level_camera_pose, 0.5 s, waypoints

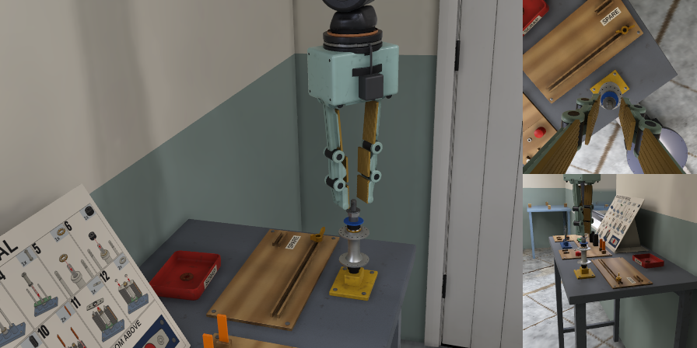R 128 428 971, 0 100 0, 91 0 42, 34. Camera 612, -2 37 93, 100 6 0
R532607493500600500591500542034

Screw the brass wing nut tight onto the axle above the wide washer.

R525605513500600500572500569032
